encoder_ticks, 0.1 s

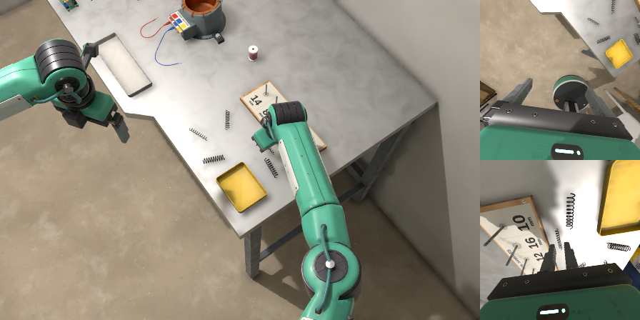R joints 87 3 -104 37 -74 65 156, 820 -18 40, 15 22 -96, -83 56 0, 18. L joints 114 49 -98 94 -74 98 -134, 601 289 294, 0 0 -100, 0 -100 0, 110. Torso joints 576. Camera 277 -171 1131, 39 17 -91, 36 -93 -2
3037,2080,866,2468,1205,2782,3818,18,3341,2601,930,3122,1208,3166,522,110,576

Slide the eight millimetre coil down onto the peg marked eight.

3019,2045,870,2405,1209,2784,3790,16,3341,2600,930,3122,1208,3166,523,110,576
